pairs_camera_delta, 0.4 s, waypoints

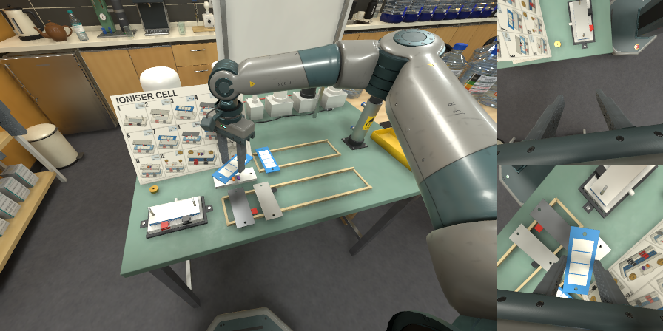R -49 -6 603, 0 70 71, -80 -43 42, 55. L -453 -46 352, 0 70 71, 28 68 -67, 66. Base. Camera 1334, 0 -70 -71

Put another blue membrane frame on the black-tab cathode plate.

R: position x=-154 y=+78 z=-77 rotation rx=-0.1 ry=+22.5 rz=+23.3 grip=-11 | base forward=+0 left=+0 turn_left=+0.0
